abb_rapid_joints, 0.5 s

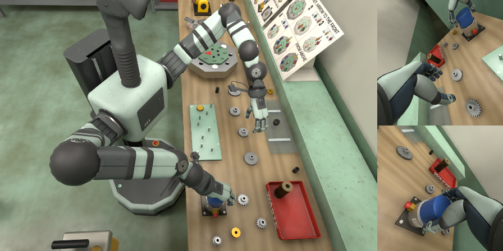R joints 149 26 35 121 28 -2 -26, 486 -115 96, -1 -1 -100, 91 40 -1, 71, tips 13 -3 104, 18 81 105, 3 81 105, -11 82 102. L joints 147 53 52 117 49 -17 -58, 466 184 150, -1 -1 -100, -78 63 0, 56, tips 12 -5 104, 17 -73 105, 3 -74 105, -10 -74 102. Torso joints 587. Base. Camera 504 -369 845, -28 49 -83, 84 54 4
T_ROB_R: MoveAbsJ [149.3,25.8,35.0,120.7,28.4,-1.7,-25.8], vmax, fine, tool0;
T_ROB_R: g_MoveTo 71.4;
T_ROB_R: Set_thumb [12.6,-2.9,104.4];
T_ROB_R: Set_index [17.9,80.9,105.3];
T_ROB_R: Set_middle [2.9,81.3,105.4];
T_ROB_R: Set_ring [-10.8,81.5,102.3];
T_ROB_L: MoveAbsJ [146.9,52.8,52.3,117.4,48.5,-17.4,-57.5], vmax, fine, tool0;
T_ROB_L: g_MoveTo 56.0;
T_ROB_L: Set_thumb [12.5,-4.9,104.1];
T_ROB_L: Set_index [17.5,-73.3,105.4];
T_ROB_L: Set_middle [3.2,-73.7,105.4];
T_ROB_L: Set_ring [-10.4,-74.1,102.5];
Set_torso [586.8];
Set_base [0.0,0.0,0.0];

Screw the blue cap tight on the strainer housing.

T_ROB_R: MoveAbsJ [138.7,28.2,29.2,97.5,3.8,-48.3,-89.5], vmax, fine, tool0;
T_ROB_R: g_MoveTo 72.0;
T_ROB_R: Set_thumb [12.4,-2.7,104.4];
T_ROB_R: Set_index [17.9,81.1,105.3];
T_ROB_R: Set_middle [2.9,81.0,105.4];
T_ROB_R: Set_ring [-10.8,81.7,102.3];
T_ROB_L: g_MoveTo 56.4;
T_ROB_L: Set_thumb [12.5,-4.6,104.1];
T_ROB_L: Set_index [17.4,-73.5,105.4];
T_ROB_L: Set_middle [3.2,-73.9,105.4];
T_ROB_L: Set_ring [-10.4,-74.3,102.5];
Set_base [0.1,0.1,0.0];
